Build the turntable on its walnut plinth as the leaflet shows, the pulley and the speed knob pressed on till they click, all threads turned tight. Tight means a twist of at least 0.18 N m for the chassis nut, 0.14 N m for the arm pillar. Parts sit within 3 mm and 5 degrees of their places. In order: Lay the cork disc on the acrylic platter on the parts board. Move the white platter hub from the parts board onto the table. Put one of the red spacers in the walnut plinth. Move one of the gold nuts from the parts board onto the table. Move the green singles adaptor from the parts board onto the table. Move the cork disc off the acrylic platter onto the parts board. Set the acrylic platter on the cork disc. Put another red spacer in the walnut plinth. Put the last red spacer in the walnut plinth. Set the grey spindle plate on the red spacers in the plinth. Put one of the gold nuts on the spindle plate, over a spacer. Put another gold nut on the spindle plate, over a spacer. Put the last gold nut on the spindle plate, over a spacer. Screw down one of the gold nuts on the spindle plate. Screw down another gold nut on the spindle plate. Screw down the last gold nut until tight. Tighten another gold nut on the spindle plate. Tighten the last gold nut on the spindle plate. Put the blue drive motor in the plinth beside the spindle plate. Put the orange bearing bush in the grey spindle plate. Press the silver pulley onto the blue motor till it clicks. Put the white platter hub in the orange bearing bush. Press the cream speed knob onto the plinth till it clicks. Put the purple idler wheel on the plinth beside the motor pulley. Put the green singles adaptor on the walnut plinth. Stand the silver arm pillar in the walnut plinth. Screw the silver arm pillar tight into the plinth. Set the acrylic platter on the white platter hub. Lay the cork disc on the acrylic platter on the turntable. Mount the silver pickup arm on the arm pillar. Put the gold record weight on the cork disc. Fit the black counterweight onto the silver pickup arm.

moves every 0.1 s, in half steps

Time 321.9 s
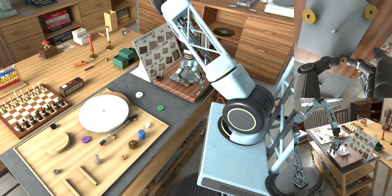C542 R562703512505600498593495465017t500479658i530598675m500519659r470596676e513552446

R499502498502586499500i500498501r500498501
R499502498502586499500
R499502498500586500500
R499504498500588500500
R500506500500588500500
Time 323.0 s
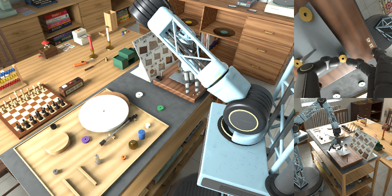C542 R561703512501600495520494402017t500479658i530596676m500519659r470595676e500565444

R507506499500502500500t500499500i500501500m500500501
Ri500501500m500501500
Rt500499500
Rt500499500m500502500
Rt500497500m500503500
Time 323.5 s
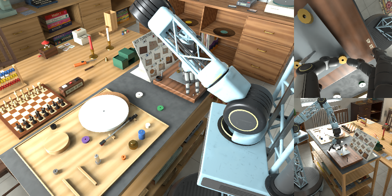C542 R562703512501600495519494402021t500477657i530596676m500520659r470595676e500565445

R502500499t500492501i500509495m500507500r500510495
Ri500516491m500507501r500517491
Ri500520487m500504501r500519489
Rt500499500i500518487r500515489
Ri500512490r500511491
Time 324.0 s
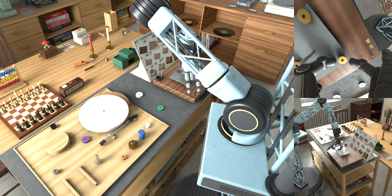C542 R562703512501600495519494402034t500470658i530618662m500527660r470616664e500565445

Ri500508494r500510492
Ri500504496
Ri500502498
Ri500501499r500501499
hold
R498496497500496500500t500499500m500502500
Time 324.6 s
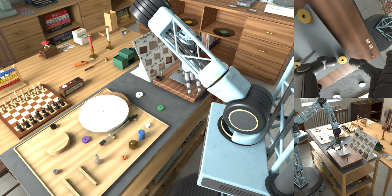C542 R562703512501600495519494402033t500470658i530624657m500527660r470624658e500565445

R480476475500478500500t500495500m500505500
R461458447501458502500r500502498
R446464425501440502500
R440484417500432500500
R434496417500430500500r500503497
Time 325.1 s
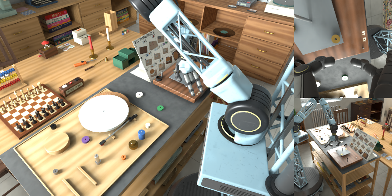C542 R551697498502600496557496418042t500466658i530624657m500532660r470623659e500551429

R435498414500430500500e505446419
R436496413500430500500e511450423
R435498414498430501500e517450428
R436498415498430501500e524452433
R436498415498430501500e526454436
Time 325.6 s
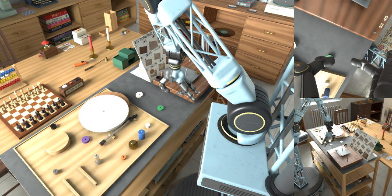C542 R534696475503600499595496470043t500465658i530624657m500532660r470622659e504537409

R435498414500430503500e527456441
R436498413500430503500
R438498414498430501500
R436498415498430501500
R436498415498430501500
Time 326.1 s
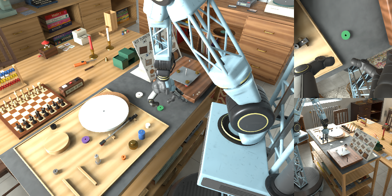C542 R517696452503600501594497535043t500465658i530624657m500532660r470622659e512527393

R436496415497430502500
R436496415497430502500
R438498414498430501500
R438500414498430501500
R439502419498434501500
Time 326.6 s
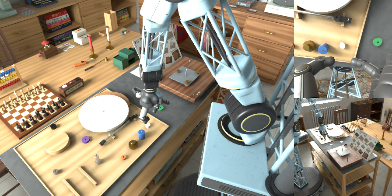C542 R500695430501600501552498585043t500465658i530624657m500532660r470622659e517522382

R453508437496448501500
R468516456496464501500
R475520469498474501500
R478520472498478501500
R485512481498486501500
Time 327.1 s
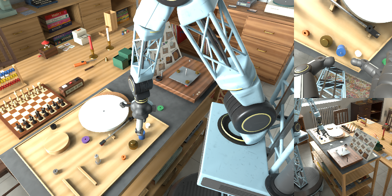C542 R491699417501600500519500598043t500465658i530624657m500532660r470622659e514524379

hold
hold
hold
R500524500
R500546500
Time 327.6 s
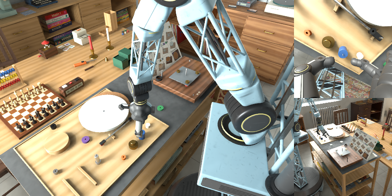C542 R490701416501600500517500599043t500465658i530624657m500532660r470622659e513525381

R498556501
R500548500
R502528499
hold
hold
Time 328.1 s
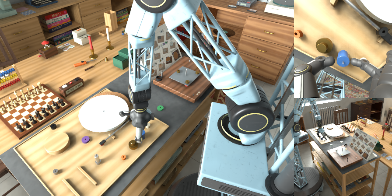C542 R490711416501600500517500599043t500465658i530624657m500532660r470622659e506531390

hold
hold
hold
R500500500t500505500m500496500r500502498
Rt500507500m500495500e499502496
